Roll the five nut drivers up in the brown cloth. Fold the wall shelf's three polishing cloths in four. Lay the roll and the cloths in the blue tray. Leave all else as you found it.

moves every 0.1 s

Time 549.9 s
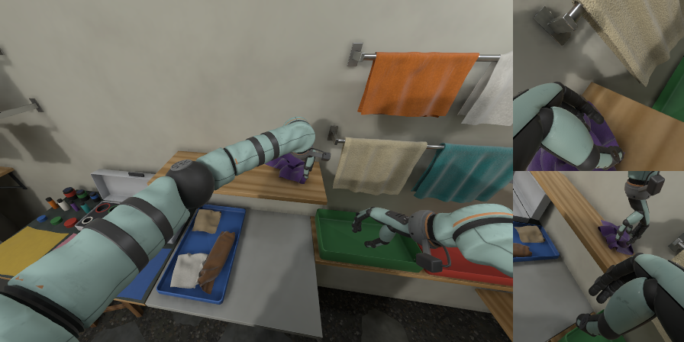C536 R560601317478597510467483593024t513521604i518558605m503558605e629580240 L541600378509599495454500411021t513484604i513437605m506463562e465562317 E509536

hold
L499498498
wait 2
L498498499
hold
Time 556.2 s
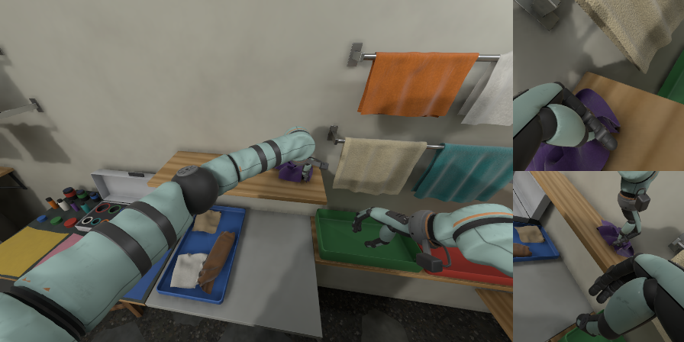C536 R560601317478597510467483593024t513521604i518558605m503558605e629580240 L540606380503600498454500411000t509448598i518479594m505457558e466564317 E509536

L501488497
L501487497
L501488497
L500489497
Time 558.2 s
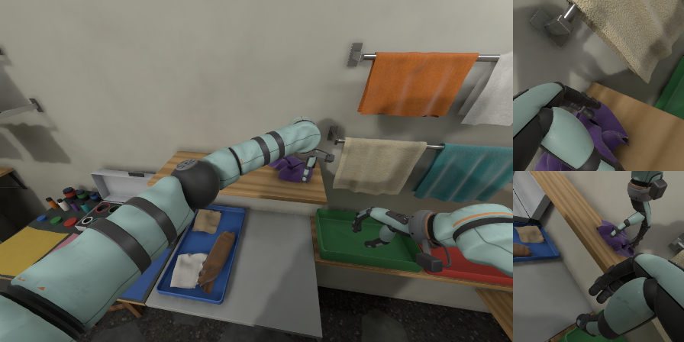C536 R560601317478597510467483593024t513521604i518558605m503558605e629580240 L542600379503600498454500411081t511508603i519413605m504417606e468561316 E509536

hold
hold
Lt501501500i499500500
hold
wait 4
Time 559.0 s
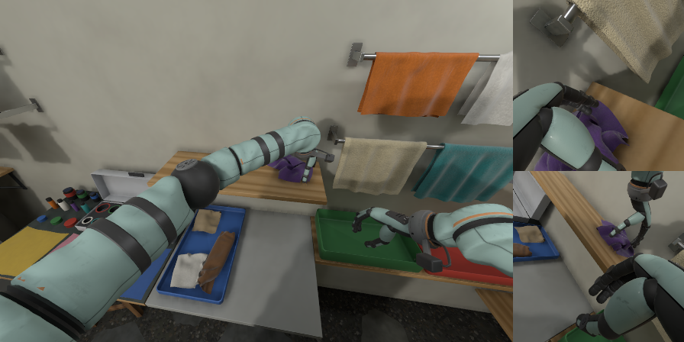C536 R560601317478597510467483593024t513521604i518558605m503558605e629580240 L542600379503600498454500411081t513511603i518411604m503410605e468561316 E509536

L498498499501502500500t500494501i500504501m500503500
L499497499502504500500t500487501i500509501m500508500
L499497498502506501500t500483502i500514501m500513501
L499497498502508501500t500485501i500512500m500513501
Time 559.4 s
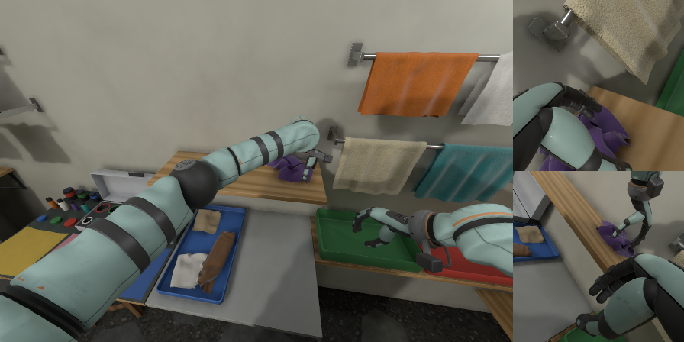C536 R560601317478597510467483593024t513521604i518558605m503558605e629580240 L542599379502600501447502415063t513497605i518423606m503420605e467561317 E509536

L500497499503509501500t500487500i500511500m500512500
L500497499503510501500t500490500i500511500m500512500
L499497498503511501500t500490500i500511500m500512500
L499497498503511501500t500490500i500512500m500512500
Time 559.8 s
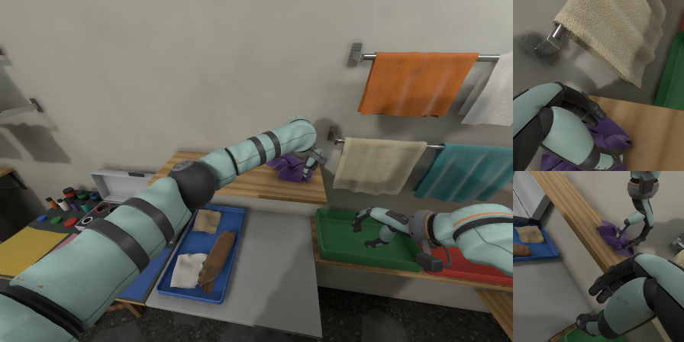C536 R560601317478597510467483593024t513521604i518558605m503558605e629580240 L542599379501600505434504425036t513484605i518437606m503436606e466562317 E509536

L499498499503510501500t500498499i500503499m500501499
L499498499503510501500t501488497i499509498m500504498
L499498499504510501500t500498500i500503500m500505500
L499499499504510501500t500495499i500504499m500503500
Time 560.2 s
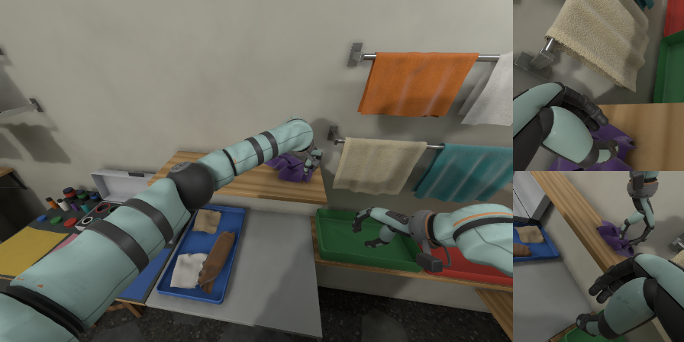C536 R560601317478597510467483593024t513521604i518558605m503558605e629580240 L543598379500600510425506435021t513476603i517444605m503440604e465563317 E509536

L498499498503510501500t501486496i500510497m500506499
L498498498503510501500t500502500i500499500m500499500
L499499499503511501500t500495499i500503500m500503500
L499500499503511501500t499508502i500494502m500500501
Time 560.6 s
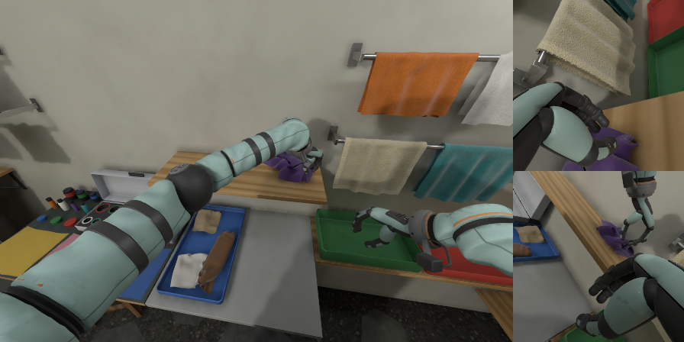C536 R560601317478597510467483593024t513521604i518558605m503558605e629580240 L543599379500599515414508450014t513472603i518447604m503444605e464564318 E509536

L499501498503510501500m500500501
L498502498503510501500t499506502
L498502498503509500500t500503501
L498501499503508500500
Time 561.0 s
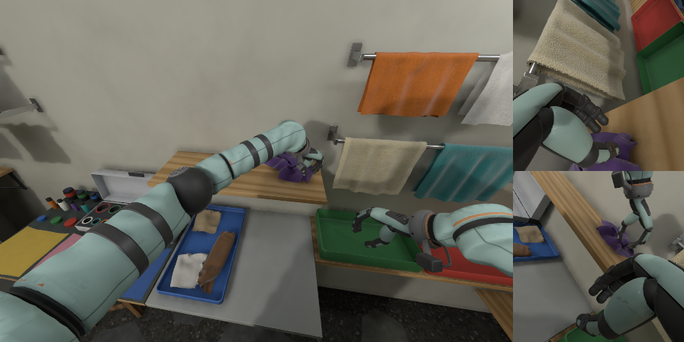C536 R560601317478597510467483593024t513521604i518558605m503558605e629580240 L543600379502598520407509464022t512478604i518443605m503443605e464566317 E509536

L498500499502507501500
L499500498501505501500
L499499498
hold
hold
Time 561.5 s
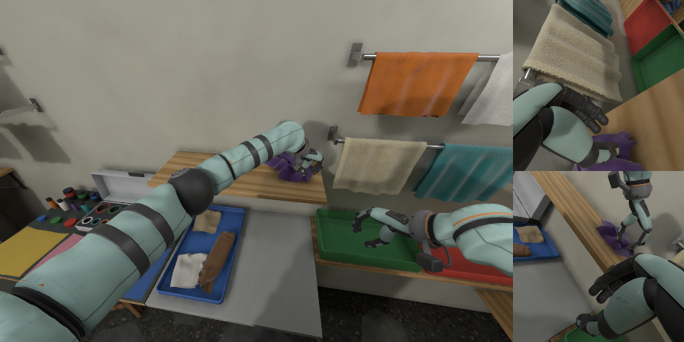C536 R560601317478597510467483593024t513521604i518558605m503558605e629580240 L543601379502598521405508469022t513478604i518443605m503443605e464566317 E509536

L498500499
L498501499
L498503499
L498505499
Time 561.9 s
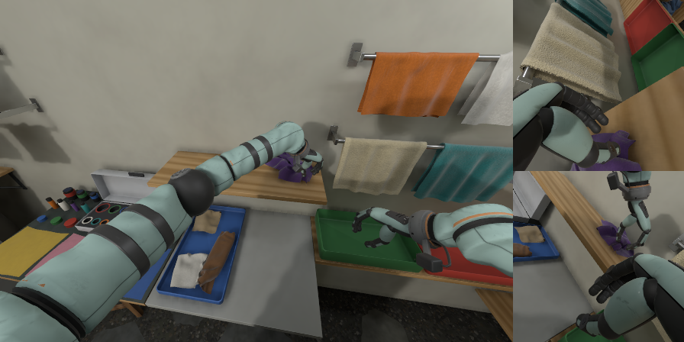C536 R560601317478597510467483593024t513521604i518558605m503558605e629580240 L543602380502598521405508469022t513478604i518443605m503443605e464567317 E509536

L499506499
L499507499
L498506499
L498505499
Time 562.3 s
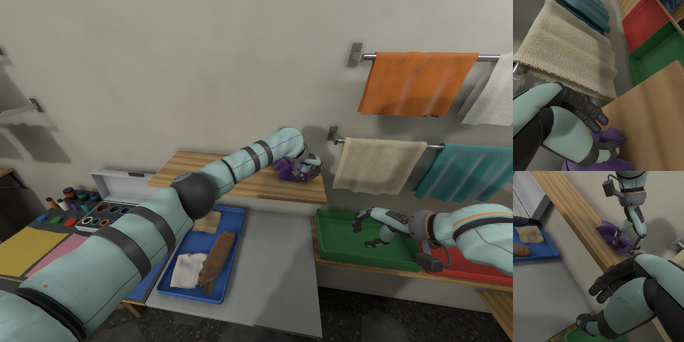C536 R560601317478597510467483593024t513521604i518558605m503558605e629580240 L543605380502598521405508469022t513478604i518443605m503443605e465568317 E509536

L498503499
L498502499
hold
hold
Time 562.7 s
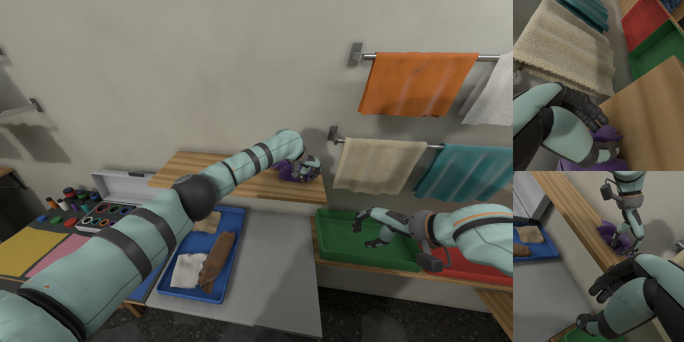C536 R560601317478597510467483593024t513521604i518558605m503558605e629580240 L543607380502598521405508469022t513478604i518443605m503443605e465569316 E509536

L499498498500500499500
hold
Lt500497500i500502500m500503500
Lt500495500i500504500m500505500
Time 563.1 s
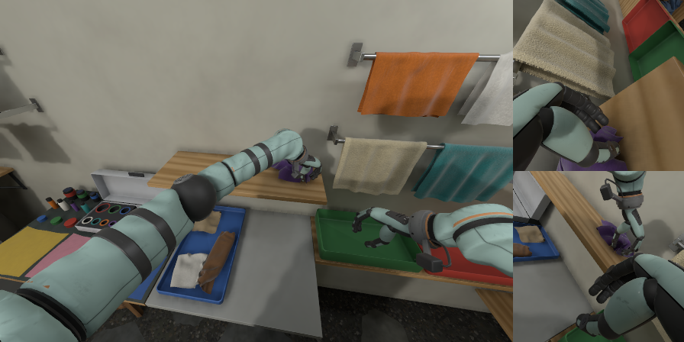C536 R560601317478597510467483593024t513521604i518558605m503558605e629580240 L543607380503598521405509469021t513478604i518444605m503444605e465569316 E509536

Lt500495500i500504500m500506500
Lt500496500i500504500m500506500
Lt500496500i500504500m500506500
Lt500496500i500504500m500506500
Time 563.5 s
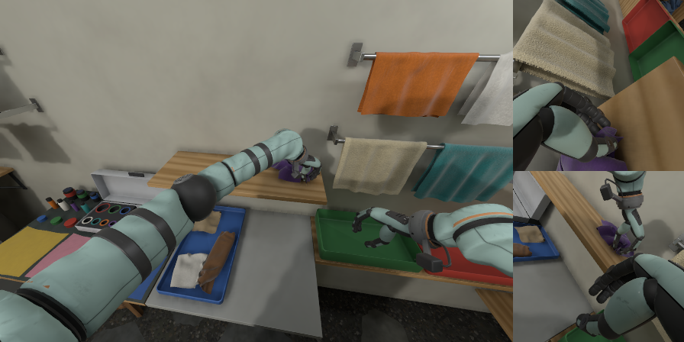C536 R560601317478597510467483593024t513521604i518558605m503558605e629580240 L543607380503598521405509469008t513471604i518449605m503452606e465569316 E509536

Lt500496500i500505500m500506500
Lt500496500i500505500m500506499
Lt500496500i500505500m500506499
Lt500495500i500505500m500506500
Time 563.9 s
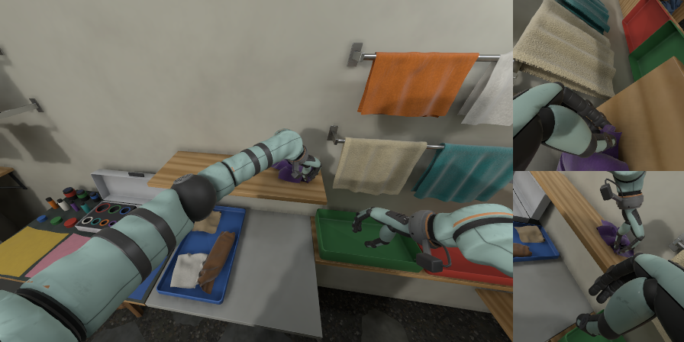C536 R560601317478597510467483593024t513521604i518558605m503558605e629580240 L543607380503598521405509469000t513469605i518454606m503458606e465569316 E509536

Lt500494500i500506500
Lt500493499i500507498
Lt500494498i500504499m501503498
Lt501482494i499510496m501507496
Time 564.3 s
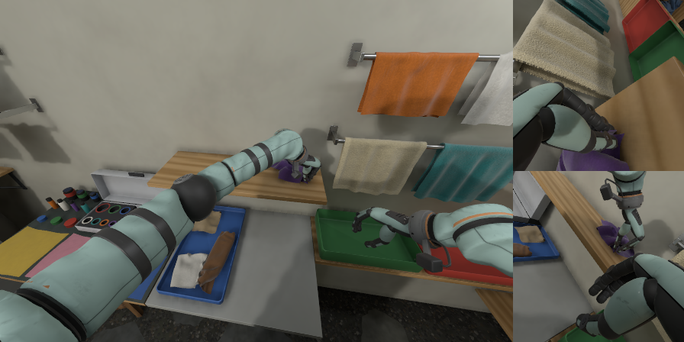C536 R560601317478597510467483593024t513521604i518558605m503558605e629580240 L543607380503598521405509469000t513470606i518457606m503460607e465569316 E509536

Lt503471488i498516493m502510494
Lt504464482i497521489m502513492
Lm503512493
hold
hold
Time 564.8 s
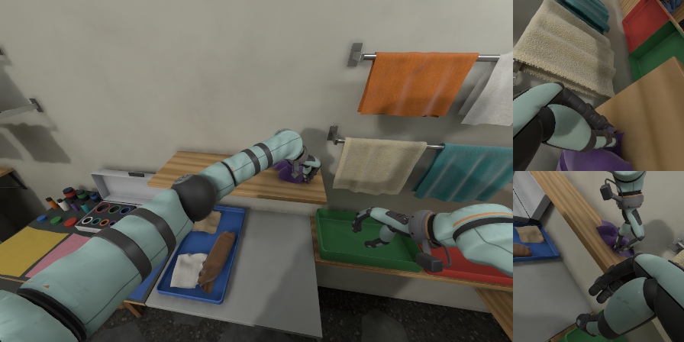C536 R560601317478597510467483593024t513521604i518558605m503558605e629580240 L543607380503598521405509469000t514468606i518457606m503461606e465569316 E509536

R498500499500500503500t500498500i500502500m500502500 L497496498
R497502499500500506500 L497493498
R496504498499500508500 L497490497499501501500
R496506498498499510500 L496487496498502501500
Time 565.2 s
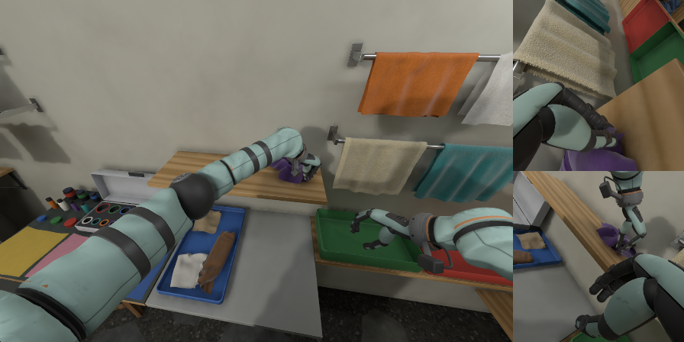C536 R560603317472596510468481593028t513519604i518559605m503560605e628582238 L542606380502598520405509469000t514468606i518457606m503461606e465568317 E509536

R495507499498499513500 L496484496
R494508499498499514500 L495484496499501500500
R494508499498499515500 L494485496498502501500e498490501
R494508499498499515500 L494485496e497489502
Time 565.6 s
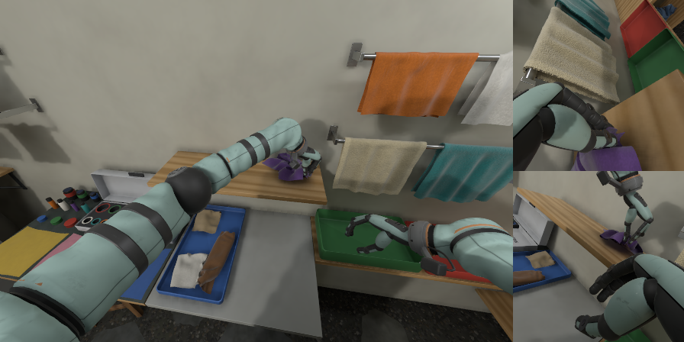C536 R557607317451587505471478593028t513519604i518560605m503560605e626589234 L541599378502598518404507472000t514468606i518457606m503462606e463565318 E509536

R494508498498499514500 L494484495499501500500
R494508499498499514500 L493485495498502500500
R493507500498499515500 L493486495498502501500
R493507499498499515500 L493487495498501501500
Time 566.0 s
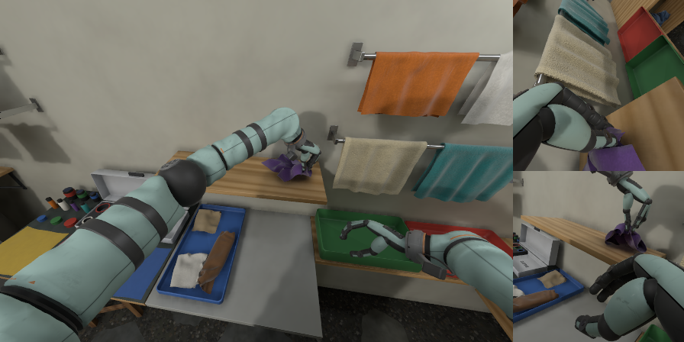C536 R554610317432574502475475593028t513519604i518560605m503560605e623598231 L539593377501599515404505474000t514468606i518457606m503462606e461562319 E509536

R494507499499499514500 L492487495498501500500
R493507500499499514500 L492488495498502500500
R492507500499499515500 L492489494498502500500
R492507500499499515500 L491489494497502500500
